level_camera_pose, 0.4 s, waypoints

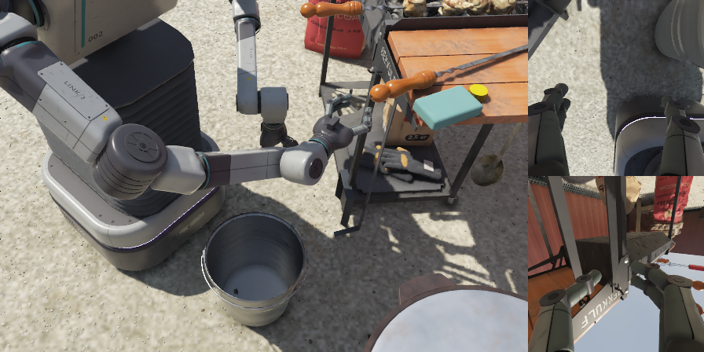R 228 777 843, 60 0 80, -80 0 60, 41, tips 0 -30 145, 12 29 147, -12 29 147. L 30 1070 926, 0 100 0, -66 0 -75, 126, tips 0 75 145, 12 -74 147, -12 -74 147. Camera 1378, 0 78 63, 100 0 0
R557694461560500580420500560041t500500500i500500500m500500500 L507767481500600500434500425126t500500500i500500500m500500500

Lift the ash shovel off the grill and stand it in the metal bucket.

R560694465560500580420500560030t500509498i500494499m500494499 L507768481500600500434500425126
